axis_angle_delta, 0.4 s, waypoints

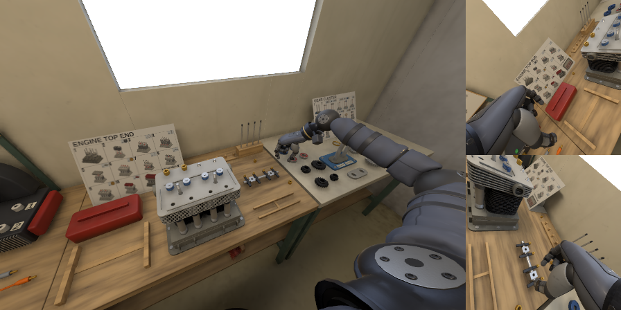R 519 -442 189, 0 0 -100, 75 66 0, 16, tips 15 25 124, 15 69 125, 7 43 74, -10 40 66, -21 39 59. L 470 371 351, -1 0 -100, -91 42 1, 43, tips 15 -7 125, 15 -87 126, 6 -43 74, -10 -40 66, -22 -39 60. Base. Head -23 39. Camera 129 -34 624, 72 -31 -63, -39 -92 0

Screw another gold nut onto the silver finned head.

right position: -0.8 -7.4 -14.2; rotation: -0.04 -0.08 -1.00 4.1; gripper: 1.8; thumb: 0.0 -0.1 0.0; index: 0.0 0.0 0.0; middle: 0.0 0.0 0.0; ring: 0.0 0.0 -0.1; little: 0.0 0.0 0.0
left position: 0.0 0.0 0.0; gripper: 4.2; thumb: 0.0 0.0 0.0; index: 0.0 0.0 0.0; middle: 0.0 0.0 -0.1; ring: 0.0 0.1 -0.1; little: 0.0 0.0 0.0
base: 0.0 0.0 0.0
head: 0.2 0.1
